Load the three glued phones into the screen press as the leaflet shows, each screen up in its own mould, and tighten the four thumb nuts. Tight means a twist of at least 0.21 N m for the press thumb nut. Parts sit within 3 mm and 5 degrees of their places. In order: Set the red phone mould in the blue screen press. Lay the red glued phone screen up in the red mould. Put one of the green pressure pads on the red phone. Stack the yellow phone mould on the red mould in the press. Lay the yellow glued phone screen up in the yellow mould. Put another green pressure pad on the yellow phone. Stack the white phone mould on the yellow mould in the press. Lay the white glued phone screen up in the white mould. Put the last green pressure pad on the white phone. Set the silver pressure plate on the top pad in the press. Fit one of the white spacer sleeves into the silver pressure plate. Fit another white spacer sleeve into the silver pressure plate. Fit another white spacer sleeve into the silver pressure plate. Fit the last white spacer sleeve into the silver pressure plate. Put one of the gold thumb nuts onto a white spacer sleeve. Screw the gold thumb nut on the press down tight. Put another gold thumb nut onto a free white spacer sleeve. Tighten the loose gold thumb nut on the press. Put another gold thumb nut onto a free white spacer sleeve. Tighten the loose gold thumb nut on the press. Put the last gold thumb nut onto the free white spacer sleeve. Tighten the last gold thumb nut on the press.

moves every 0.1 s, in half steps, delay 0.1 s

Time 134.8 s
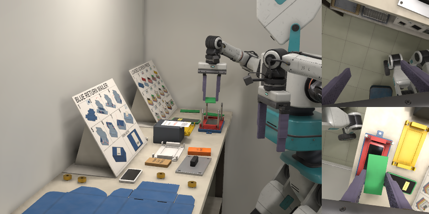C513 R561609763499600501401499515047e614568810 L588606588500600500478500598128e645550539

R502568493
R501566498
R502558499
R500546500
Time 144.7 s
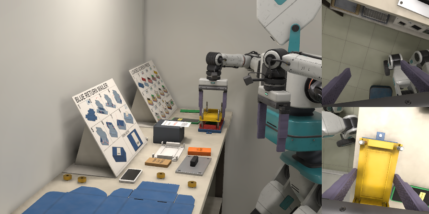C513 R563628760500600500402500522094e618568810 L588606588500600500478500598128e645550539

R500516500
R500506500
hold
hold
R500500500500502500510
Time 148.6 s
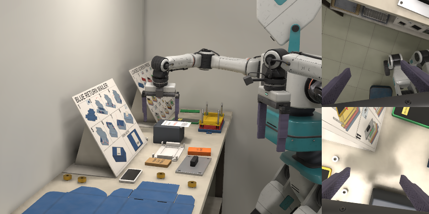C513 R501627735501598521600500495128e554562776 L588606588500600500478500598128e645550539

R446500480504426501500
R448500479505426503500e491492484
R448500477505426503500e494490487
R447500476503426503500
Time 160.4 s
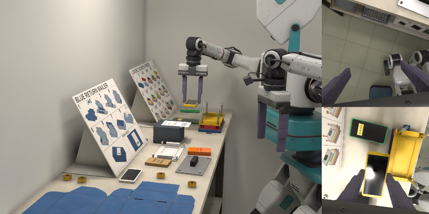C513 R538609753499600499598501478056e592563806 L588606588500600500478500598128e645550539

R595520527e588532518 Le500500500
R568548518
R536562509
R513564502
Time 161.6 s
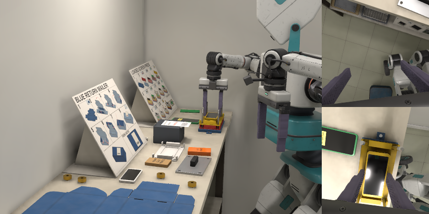C513 R563626760500600500598500478056e618570810 L588606588500600500478500598128e645550539

hold
R500502500
R500504500500502500500
R500510500
R499512498
R499512498
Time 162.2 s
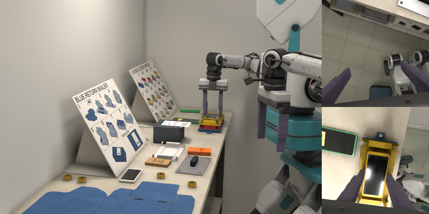C513 R563627760500600500597500477056e618570810 L588606588500600500478500598128e645550539

R500510500
hold
hold
hold
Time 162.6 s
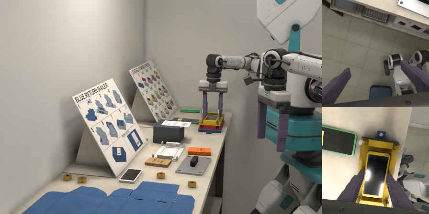C513 R563629760500600499597500477056e619570810 L589606588500600500478500598128e645550539

R501492502
R501482502
R500484500
R500492500
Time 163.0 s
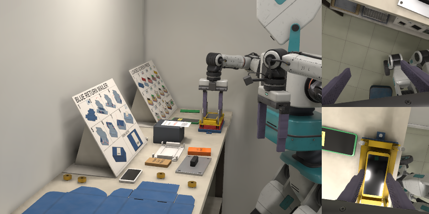C513 R563627760500600500597500477056e618570810 L588606588500600500478500598128e645550539

hold
hold
R500508500
R502516499e501506498
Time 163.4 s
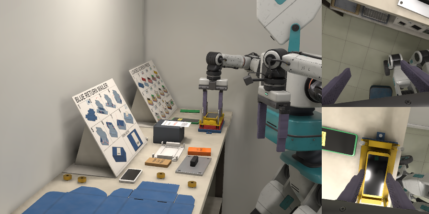C513 R563626760500600500597500477056e618570810 L588606588500600500478500598128e645550539

R502514499
R499508498
R500504500
R500502500
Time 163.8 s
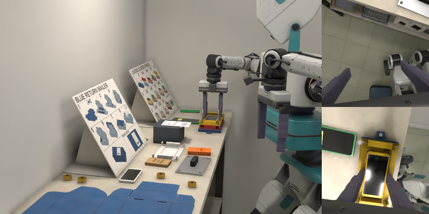C513 R563629760500600500597500477056e618571810 L588606588500600500478500598128e645550539

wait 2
R500502500500500500510
R500502500500500500507
hold
R500500500
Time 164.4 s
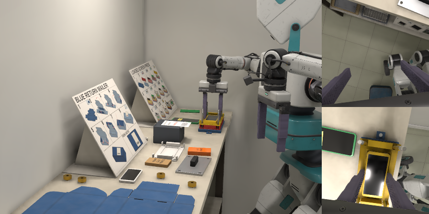C513 R563629760500600500597500477056e618570810 L589606588500600500478500598128e645550539

hold
hold
hold
hold
R499470502
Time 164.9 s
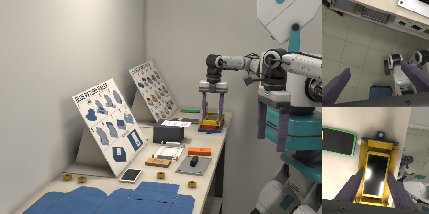C513 R563629760500600500597500477063e618571810 L588606588500600500478500598128e645550539

R498436509
R491414534500498500500
R483410565500496500540
R477428594499496498540e515490502
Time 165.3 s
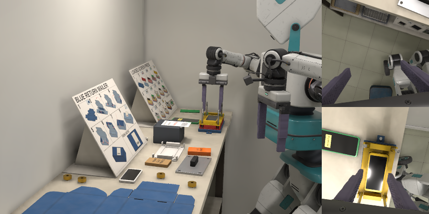C513 R562620762500600500597500477063e617571810 L588606588500600500478500598128e645550539

R472456612499494498540e528476502
R469494623502494499540e535464500 Le501498502
R468522628502494501540e534458496
R468538628502494501529e522470498
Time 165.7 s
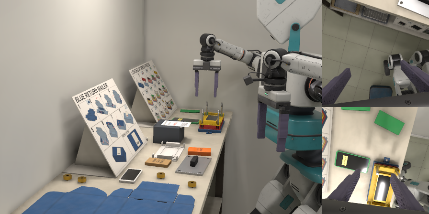C513 R557607782500600498598500481077e622566810 L588606588500600500478500598128e645550539

R467546626502494501500e502486499
R469552625504494501500e484494501
R469552623504494501500e471500502
R470550621e465506502
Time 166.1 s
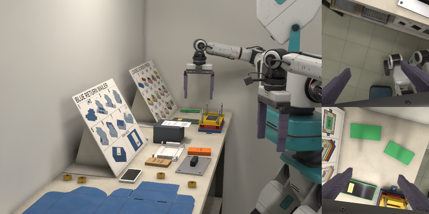C513 R549617812500600499599500486117e623562810 L589606588500600500478500598128e645550539

R472548614502496501500
R478540591
R486528562504496501500
R493514533
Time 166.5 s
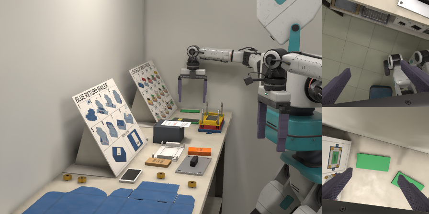C513 R544626835500600498599500489117e614563810 L588606588500600500478500598128e645550539

hold
hold
hold
R498514499
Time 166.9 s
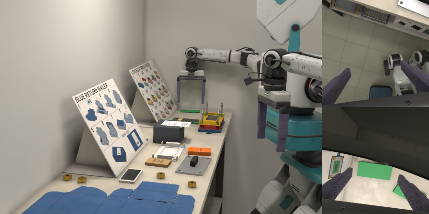C513 R543628839500600500600500490117e612564810 L588606588500600500478500598128e645550539

R496530495
R497540497
R500544500
R500536500
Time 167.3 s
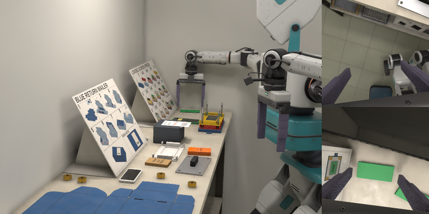C513 R542632838500600500599500490117e612564810 L588606588500600500478500598128e645550539

R500524500
R500512500
R500506500
hold
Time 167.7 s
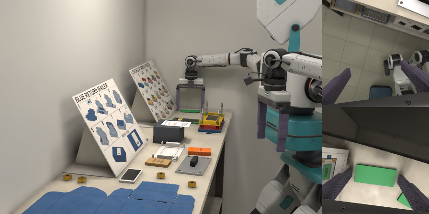C513 R542639838500600500599500490117e612564810 L588606588500600500478500598128e645550539

hold
R500500500500500500482
hold
hold
hold
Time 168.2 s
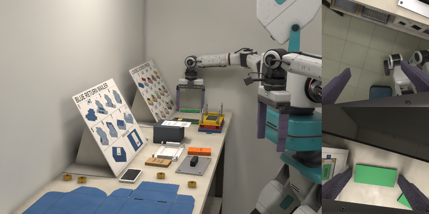C513 R542640838500600500599500490109e612564810 L588606588500600500478500598128e645550539

hold
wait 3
R501472496500498500500
R502446487500492500500
R511430457500478500500
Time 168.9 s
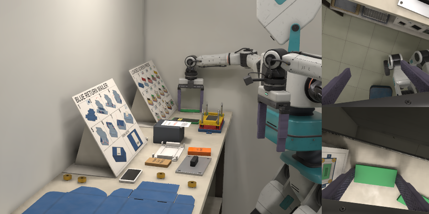C513 R542637838500600500600500491103e612563810 L588606588500600500478500598128e645550539

R520430426499460498500e538498502
R527434405499450498500e542500501
R529442396498444499500e539502499
R529446392498442499500
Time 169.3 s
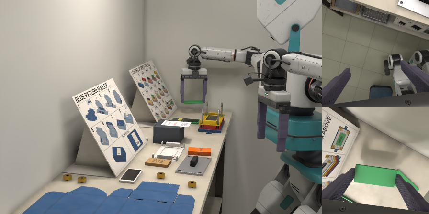C513 R546623824499600501599500516103e620563810 L588605588500600500478500598128e645549539

R531448389498442499500
R530450387498442499500
R530456387498440499500e508478498
R531468383498438499500e499476498
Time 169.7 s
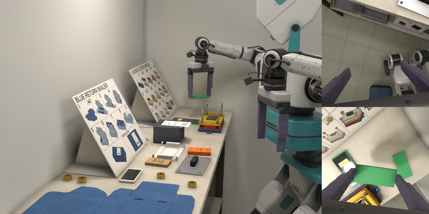C513 R552611801499600501583500556103e625562810 L589606588500600500478500598128e645549539

R534482378497438497500
R531492377498436499500
R531504381498438499500
R526526403498450499500
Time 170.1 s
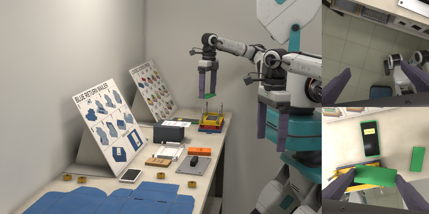C513 R559606775499600501549500587103e622560810 L588606588500600500478500598128e645549539

R518548432498464499500
R510562464498480499500
R502564487
R499556496
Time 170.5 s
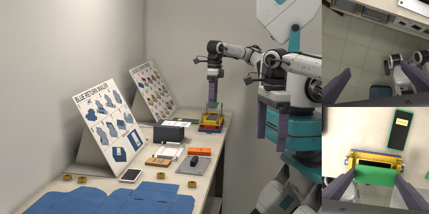C513 R563615760500600501523500597103e618560810 L588606588500600500478500598128e645549539

R500544500
R500526500
hold
hold
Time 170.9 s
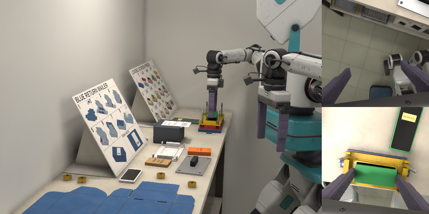C513 R563625760500600500522500597103e619559810 L588606588500600500478500598128e645550539

hold
R500500500
R498504501
R498508501
R500510500
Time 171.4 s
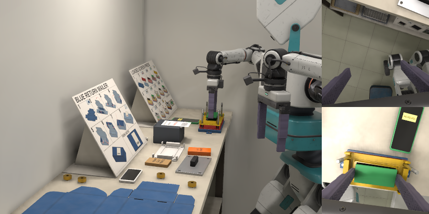C513 R563625760500600500522500597103e619559810 L588606588500600500478500598128e645550539

R502510499
R500510500
hold
hold
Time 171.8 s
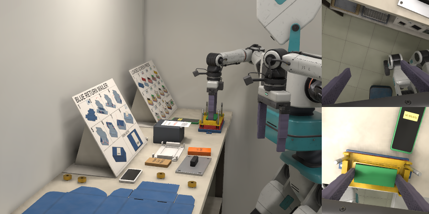C513 R563628760500600500522500597103e619559810 L588606588500600500478500598128e645550539

hold
R500500500500502500510
R500500500500502500507
hold
hold
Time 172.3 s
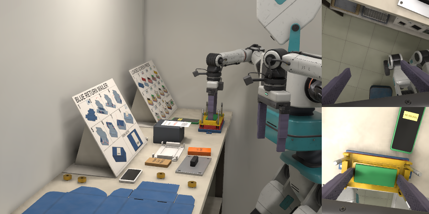C513 R563628760500600500523500597113e619559810 L588606588500600500478500598128e645550539

hold
hold
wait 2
R500472500
R500442500e496510501
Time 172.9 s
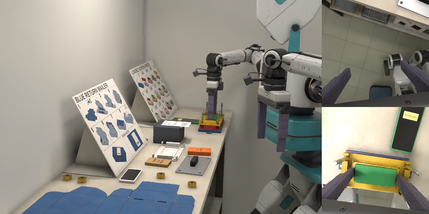C513 R563628760500600500523500597110e619559810 L588606588500600500478500598128e645550539

R495414495500498500500e475516501
R482402487499494498500e442518500
R450428464499486498500
R421466441500478500500
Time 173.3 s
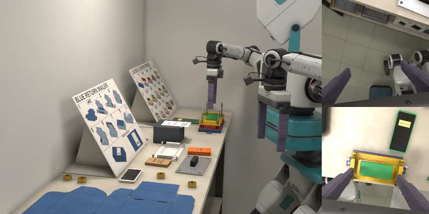C513 R561611759499600500521500598110e613561810 L589606588500600500478500598128e645550539

R413490421502472499500
R428496406502468499500
R461498391500464500500e379512435 Le500500500
R491498382498462501500e405486438 Le500500500
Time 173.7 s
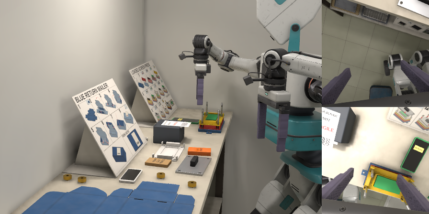C513 R544606743501600500502500600110e581568801 L588606588500600500478500598128e645550539

R513498378499462502500e421464435
R522500379499462502500e428452429
R524500381498464501500e431456420
R526498380498464499500e435458410
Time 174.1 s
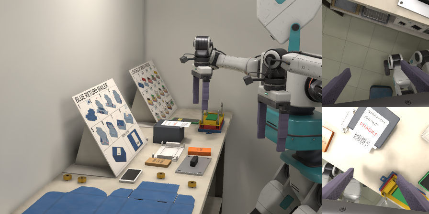C513 R545606717500600501473499596110e562562786 L588606588500600500478500598128e645549539

R525498383498464499500e441464402
R523500392498466501500e450478404
R518500416498474501500e465488422
R511500443498484501500
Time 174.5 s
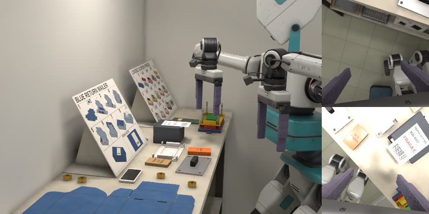C513 R550606692500600501449499586110e549554765 L588606588500600500478500598128e645549539

R506500471498492499500
hold
hold
hold
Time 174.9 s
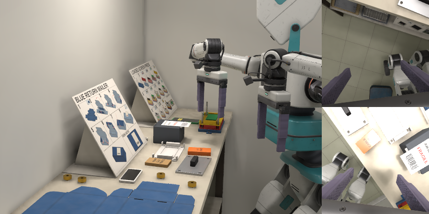C513 R552605684500600500442500582110e546553758 L588606588500600500478500598128e645550539

B499500498
B499500490
B498500479
R499500502 B496500468
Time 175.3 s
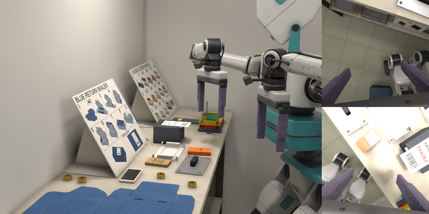C513 R552605686500600500443500582110e547553759 L588606588500600500479500598128e644550539

B495500458
L501500502 B494500448
L498500501 B494500440
L498500501 B493501434
